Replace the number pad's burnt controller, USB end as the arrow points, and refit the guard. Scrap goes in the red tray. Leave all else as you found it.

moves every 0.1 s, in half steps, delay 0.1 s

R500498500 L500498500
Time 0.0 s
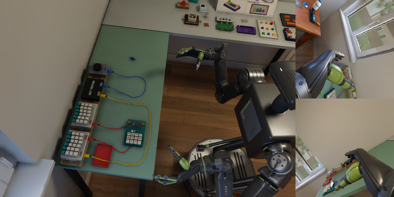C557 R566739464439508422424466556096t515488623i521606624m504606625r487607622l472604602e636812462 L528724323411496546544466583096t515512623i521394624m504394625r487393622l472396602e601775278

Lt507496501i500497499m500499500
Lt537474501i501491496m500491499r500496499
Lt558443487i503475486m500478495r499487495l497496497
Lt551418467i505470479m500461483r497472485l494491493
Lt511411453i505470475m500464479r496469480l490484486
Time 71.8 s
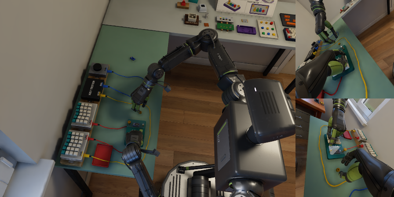C557 R504772413496600496428494430023t515527624i524566625m507565625r490540565l479539559e584705468 L502785367500599510496510401000t533422594i529389621m506460564r490462559l478462555e535763278

R493486483500548497500t501512497i499495499m499495498r500500497l500500498e502504501
R491494481500554497500t501516496i499492498m499493497l501500497e494516501
R490498483501558498500t500496502i500500501m500502501r500500502l500500501
R488498482501560498500r500500502
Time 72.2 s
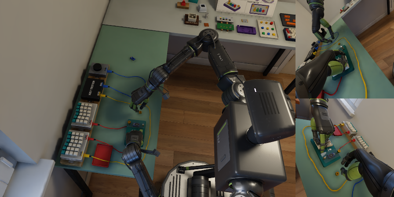C557 R502769410495600498408495461005t516540621i523560624m506559623r490540563l479539557e584705468 L502785367500599510496510401000t533422594i528389621m506460564r490462559l478462555e534764278

R486500478501566498500t499489503l500500502 Li498512504
R484500478501572498500r500500501
R484500478503576500500
R485500477503576500500e408498449 Li498513504
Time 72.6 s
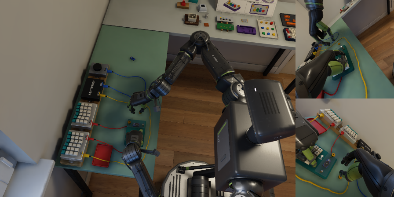C557 R499769406495600500401495511021t515529624i524564626m506565625r490540566l479539559e574705464 L502785367500599510496510401000t533422594i529389621m506460564r490462559l478462555e534763278

R485500477503574500500e409496442
R484500478501574498500e413498436
R484498478501576498500e418502429
R484498478503576500500e426508428
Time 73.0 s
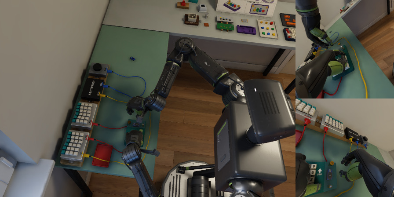C557 R495769401496600503422495562021t515529624i524564626m506565625r490540566l479539559e555705452 L502785367500599510496510401000t533422594i529389621m506460564r490462559l478462555e534763278

R485500480503574500500e433506422
R486500478501574498500e441486421 Li498514504
R485498480501576498500e447458413 Li498514504
R487500481503574500500e457452413
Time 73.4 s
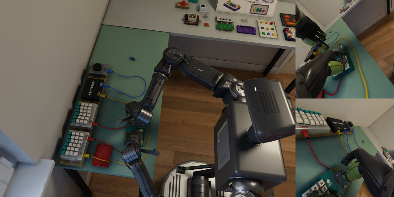C557 R492769396498600504468495594021t515529624i524564626m506565625r490540566l479539559e540705436 L502785367500599510496510401000t533422594i529390621m506460564r490462559l478462555e535763278

R487496483502562501500e470466429
R489500487500546500500e480490452
R495500494500526500500e490502476
hold
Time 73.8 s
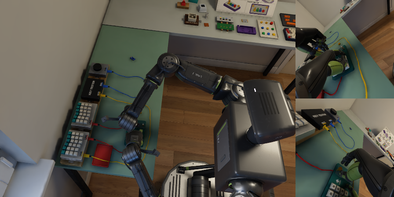C557 R490769393500600505509495599021t515529624i524564626m506565625r490540566l479539559e533698421 L502785367500599510496510401000t533422594i529389621m506460564r490462559l478462555e535763278

Li497515504
hold
R502500501
R502510501
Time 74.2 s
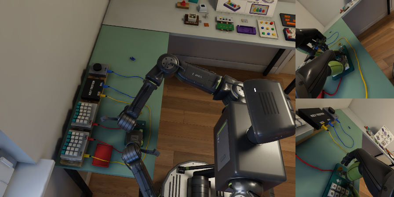C557 R490769393500600505510495599021t515529624i524564626m506565625r490540566l479539559e532698420 L502785367500599510496510401000t533422594i529390621m506460564r490462559l478462555e535763278

R503522502
R504526501
R503522500t500505500i500494500m500496500
R502512501t500506500m500495500
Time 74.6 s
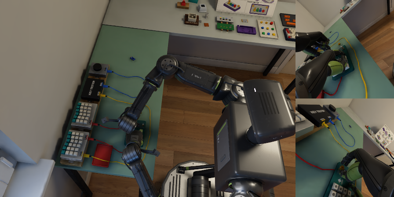C557 R490774393500600505510495599021t515529624i524564626m506565625r490540566l479539559e532701420 L502785367500599510496510401000t533422594i529390621m506460564r490462559l478462555e534763278

R502506501
R500506503501500498500t501503499i500497499m500499500 Li498515505
R502506501501494498500t501507498i499496498m500498499r500500499l500500499 Li498516505
R503506502501456498500t502512496i499493498m500495498r500500497l500500497
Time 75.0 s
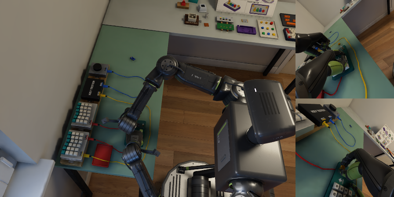C557 R490774393500600505509495599012t515533624i524559626m506560625r490540566l479539559e532701420 L502785367500599510496510401000t533422594i528389621m506460564r490462559l478462555e534763278

R503504502498410499500t502516495i498491497m500493497l501500497e523472546
R506504502498386499500t501514495r500500497
R508504503497382500500r500500497l501501498e547470575
R507504500497382500500t498513496i499492497l500500498e558472583
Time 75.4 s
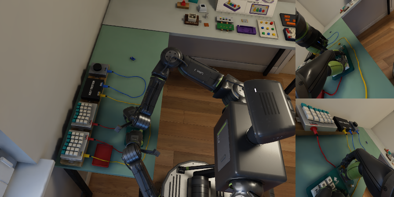C557 R490774393497600504447495585006t518537623i523558625m506558624r491540563l479539556e536697428 L502785367500599510496510401000t533422594i528390621m506460564r490462559l478462555e534763278

R507504500497380500500t497512496i499491497r500500497l500500498e572502596
R508502499497380500500t496512496r500500497l500500498 Li498516504
R507502497496382502500
R507502497498398503500m499494497r499501498l500501498
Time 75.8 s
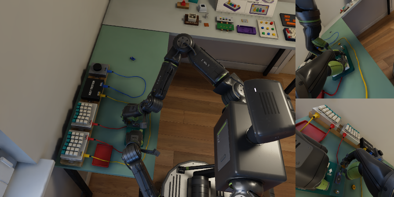C557 R490774393495600501401495514006t516538623i524558625m506559624r491540559l479539554e551695447 L502785367500599510496511401000t533422594i529391622m506460564r490462559l478462555e534763278

R507502497499418502500e534478522
R505502496497428500500
R505502496497438500500m500492497r500501498l500501499
R503500500497456500500 Li498514504
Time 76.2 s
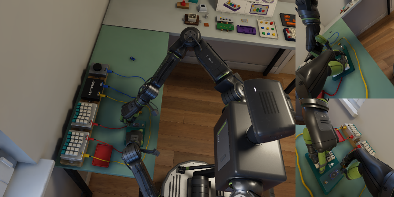C557 R491775393496600498411495455006t514538623i524556625m505560624r490541558l479540552e559690453 L502785368500599511496511401000t533422594i529391622m506460564r490462559l478462555e534763278

R500498500499470502500e492476484
R498498499500474503500t501511496i498494497m500491496r500502499l500501499
R501500498499474502500
R501500498499472502500t501510496i499495498m501493497
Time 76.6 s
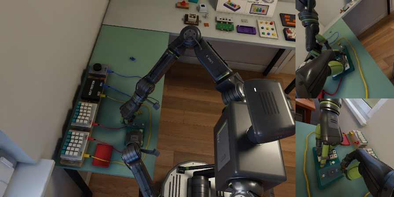C557 R491775393496600497424495435006t514537623i524556625m505559624r490542556l478542551e558686451 L502785367500599510496510401000t533422594i529390622m506460564r490462559l478462555e535763278

R501500498500472500500t501511496
R501500498500474500500t500512496i499494498e510556520
R501498498499474502500 Li497514503
R501500498502458501500
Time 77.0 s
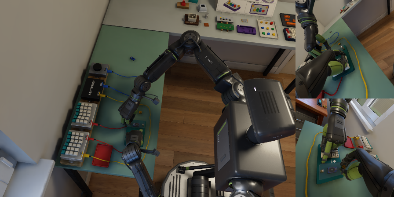C557 R491775394497600496439495421006t514537623i524556625m506559624r490543556l478542551e561698456 L502785367500599510496510401000t533422594i529391622m506460564r490462559l478462555e535763278

R501500498502436501500
R500500500499422502500t500508498i499496499m499495498
R500500500499408502500t501510497m499494497
R498500499499392502500t501511496i498495498m500493497 Li497515504
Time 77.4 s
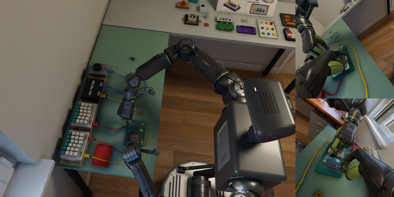C557 R491775394499600495483495402006t514537623i524556625m506560624r490543556l478542551e558709455 L502785367500599510496510401000t533422594i529390621m506460564r490462559l478462555e535763278

R500502497499384502500t501512496i498494498m500492497e414520411
R500502497499382502500m500493497
R501502498502380501500t499513496e424502387
R501502498502380501500 Li497516505
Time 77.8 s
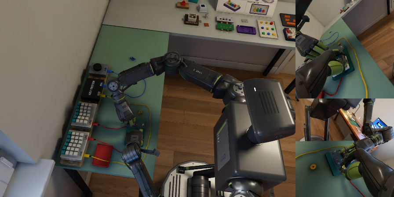C557 R491775394503600494563494423006t516536623i523556625m506558624r490543556l478542551e541714438 L502785367500599510496510401000t533422594i529391621m506460564r490462559l478462555e535763278

R501502498502380501500e449496392
R501502498502382501500t499512496i499495498m500496498
R500500500503416502500t500506498i500498499m500499499 Li497515504
R502500501504464501500t500500499i500501500m500501500
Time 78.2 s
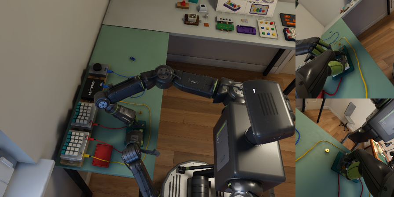C557 R490775393505600498600494496007t515535624i523555625m506557623r490543556l478542551e530713417 L502785367501599511496511401000t533422594i529390621m506460564r490462559l478462555e534764278

Rt500498499i500503500m500503500
R500500503502498501500t500497500i500505500m500505501
Rt500497500i500505500m500505501
Rm500502500
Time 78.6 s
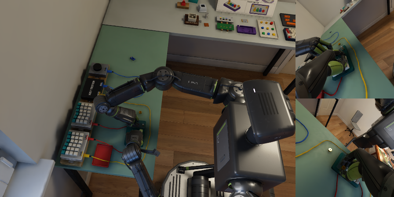C557 R491775394506600499600494505014t515532624i524559625m506561624r490543556l478542551e530713414 L502785367500599510496510401000t533422594i529390621m506460564r490462559l478462555e534764278

Rt500499500
hold
hold
R502496501502550501500e506496522
R502492501503598500500
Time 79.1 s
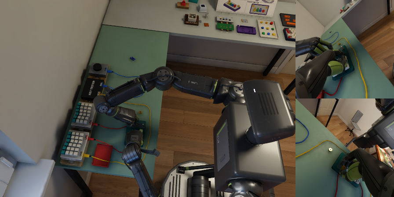C557 R490775394505600500600495505017t515530624i523561625m506562624r490543556l478542551e530713414 L502785367500599510496510401000t533422594i529390621m506460564r490462559l478462555e534764278

R502492504501618498500i500503500r500499502l500499501
R506496502501618498500t500499500m500502501r500498504l500498504e552496606 Li498515505
R504492501500620500500r500499503l501497504
R506494499500620500500t500499501i500501501r500499506l501498505
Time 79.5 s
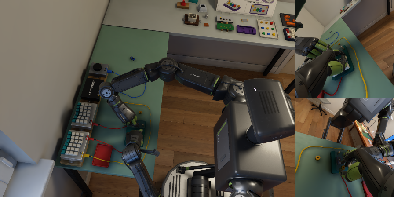C557 R491774394504600498574496432018t515530624i523563625m506562624r490542558l478541552e537713431 L502785367500599510496510401000t533422594i529390621m506460564r490462559l478462555e535763278

R503494500498620499500m501501501l501500503e583482601
R503496500498616499500l500500503 Li498515504
R504496498497602500500r500500502l500500503
R502496497499588502500r500500502l500500502e553466540
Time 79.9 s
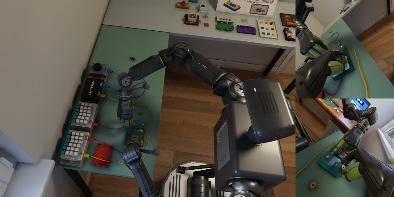C557 R491774394500600496495496400021t515529625i524565626m506564625r490541563l479539557e553709452 L502785367500599511496511401000t533422594i529391622m506460564r490462559l478462555e535763278

R502496497500578500500 Li498513503
R503498495500560500500r500500502l500500501
R503498495500546500500r500499501e505450496
R501498496500540500500
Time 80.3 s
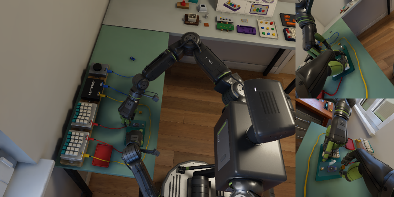C557 R491773394497600496441495419021t515529625i524564626m507564625r490541565l478539559e562700457 L502785367500599510496510401000t533422594i529391622m506460564r490462559l478462555e535763278

R501498498498538499500
R504498498500538497500e495466487
R503498495500538497500e502500501
R503502495501548498500e505540513
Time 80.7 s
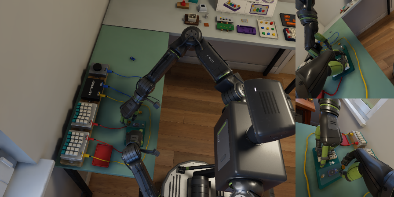C557 R491773394496600497421495440021t515529625i524564626m507564625r490540566l478539560e561690454 L502785367500599510496510401000t533422594i529390621m506460564r490462559l478462555e535763278

R501502498503560500500e506564519
R498498499503568500500e494564508
R497498500501578498500
R498500499503596500500
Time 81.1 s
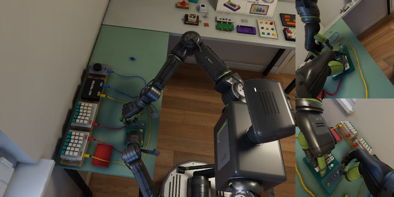C557 R491773393495600499403495478021t515529625i524564626m507565626r490540566l478539560e561701457 L502785367500599510496510401000t533422594i529390621m506460564r490462559l478462555e535763278

R497500498504612498500e423508435
R497498498504618498500
R496500499504618498500e418502405
R497504500504618498500 Li497513504
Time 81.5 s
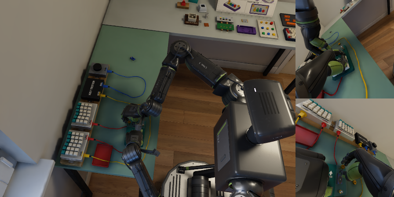C557 R490773393496600502416495553021t515529625i524564626m507565625r490540566l478539560e547705445 L502785367500599511496511401000t533422594i529390621m506460564r490462559l478462555e534764278

R499504502504618498500e442512409
R500506500504618498500e450486405
R500504500504596498500m500501500e464472420
R500504500501550498500
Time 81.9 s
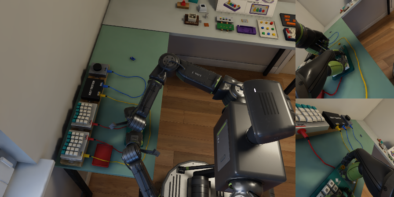C557 R490774393499600505487495599020t515529625i524565626m507564625r490540566l478539560e534705426 L502785367500599510496510401000t533422594i528390621m506460564r490462559l478462555e534763278

hold
R508504503500502497500i499500499m499500500 Li497515504
R506502502t500500499
hold
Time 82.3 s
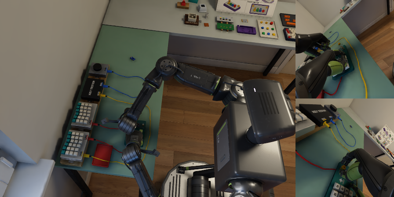C557 R490774393500600505509495599022t515529625i524565626m506565625r490540566l478539560e532703420 L502785367500599510496510401000t533422594i529389621m506460564r490462559l478462555e535763278

R506502502
Rt500499500i499496500m500496500 Li497515505
hold
Ri499495500m501496500
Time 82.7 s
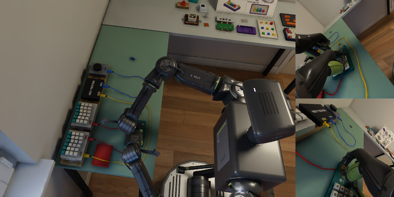C557 R490774393500600505509495599022t515528624i525565625m506564625r490540566l478539560e532703420 L502785367500599510496510401000t533422594i529390621m506460564r490462559l478462555e535763278

Ri499494499m501496500
Rt500505499i499496499m500499499
Rt501512497i498494498m500496498r500500498l501500497
Rt502518495i497492497m499494497r500500497
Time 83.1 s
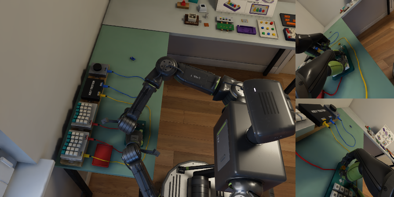C557 R490774393500600506510494599019t515527624i525562626m507560625r490540566l478539560e532703420 L502785367500599510496510401000t533422594i529390622m506460564r490462559l478462555e535763278

hold
R506500502498478499500r500500497l501501497e504486508
R506500502498432499500i498494498r500500497 Li497514504
R508500503498396499500e531462557
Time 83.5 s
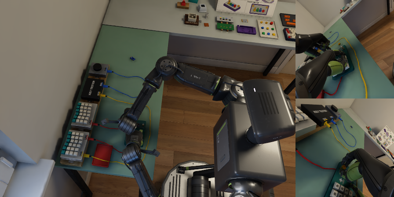C557 R490774393500600505503495600016t516530624i524560625m506560625r490540563l479539556e532702421 L502785367501599510496511401000t533422594i529390621m506460564r490462559l478462555e535763278

R507500505498382499500r500500497l500500498e542464569
R507500505498380499500l500500498e554474583
R507500505497380500500r500501497l500500498e566480589 Li498515504
R507500505497380500500l500501498e579504599
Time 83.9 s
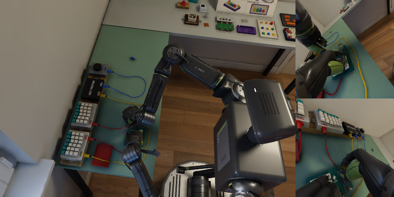C557 R490774392496600503430495571014t526530624i523557624m505560625r491540559l479540553e541695435 L502785367500599510496510401000t533422594i528389621m506460564r490462559l478462555e535763278

R508500506499382502500t490514496i500497500m500492497
R507500510499392502500i500498500r499501499 Li498516504
R506498512499412502500t488508498m500491497l500501499
R505498503498426503500t495505499i500497499m500491497r499501499e528474515
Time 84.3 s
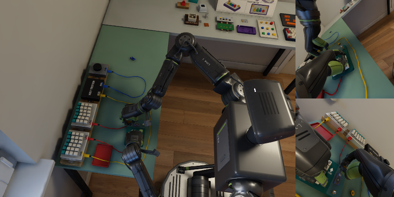C557 R490775393495600500400495495000t522542621i523554624m506559624r490541557l479541552e556696452 L502785367500599510496510401000t533422594i529390621m506460564r490462559l478462555e535763278

R503498502499434502500r500501499
R502496504499444502500t495505498i499496499m500491497r500502499
R499496504498458503500e494464484
R498496506499468504500t495506498i499495499m500491497e500498500
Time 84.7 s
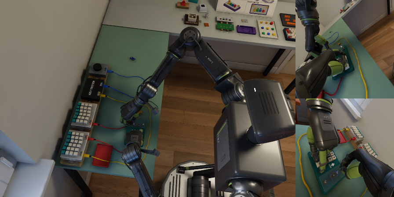C557 R491775393497600498414496449000t522543621i523555624m506558625r490542556l478542551e559688452 L502785367500599510496510401000t533422594i529390621m506460564r490462559l478462555e535763278

R497496505500470503500 Li497516504
R497498505499468502500m500491497
R497498505499468502500t494506498e516568529
R498498506500468503500t494502500i500497499m500494498
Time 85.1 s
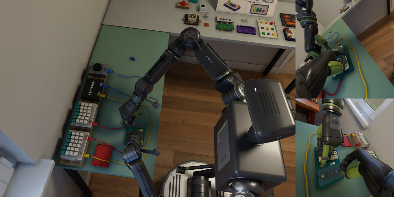C557 R491775392497600497429495430000t523543621i523554624m506556625r490543556l478542551e559693454 L502785367500599510496510401000t533422594i528390621m506460564r490462559l478462555e535763278

R498498506500466503500t493498501i500499500m500496499e508562516 Li498517505
R495498507500448503500t493497501m500497499r500500501l500500501e500576507
R494500508499430502500t493496501i501500500m500498499r500499502l500499502e483574490 Le495502504
R495500507498416503500t493495501r500499503l501499503
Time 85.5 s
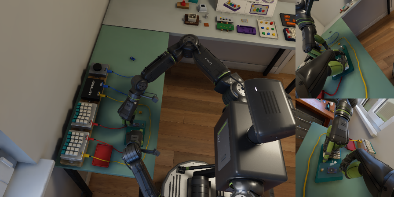C557 R491774393498600496453496412000t523542622i523554625m507556626r490543556l478542551e560707457 L502785367500599510496510401000t533422594i529390621m506460564r490462559l478462555e535763278

R493500507498402503500m500498499r500499503l501499503
R489502505498388503500t492494502i499500500r500499503l501499503e421520421
R489502502498382503500m500498499r500499503e412512400
R488500499498382503500r500499503l500499502e420502389
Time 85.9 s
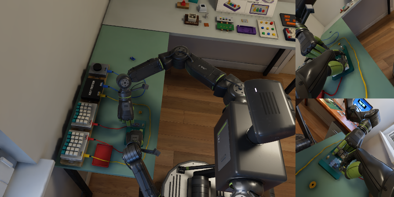C557 R491775394503600495533495406003t523538623i523555625m507557626r490541560l479540555e544716441 L502785368500599510496510401000t533422594i528391622m506460564r490462559l478462555e534763278

R490500497498382503500t492497501i500501501l500499502e426494380
R491500496499380504500r500500502e442490385 Li499515504
R493500495499380504500m499497499l500500502e456490400
R496500495499392502500t497500499i500499499m499498499r500500501l500500501e472492426
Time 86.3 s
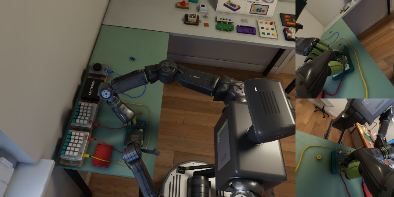C557 R490774394505600498593495465009t519534625i524557626m507558626r490541563l479539557e531715418 L502785368500599510496510401000t533422594i529391622m506460564r490462559l478462555e535763278

R498500496500442500500t503503499m501500500r500500499l500500499
R498498499500500500500t506501499i499499499m501503500l500500499
R498496503500558503500t504499500i499501500m501505501
R500492503502598501500t502496500i499504499m500508500e526498567
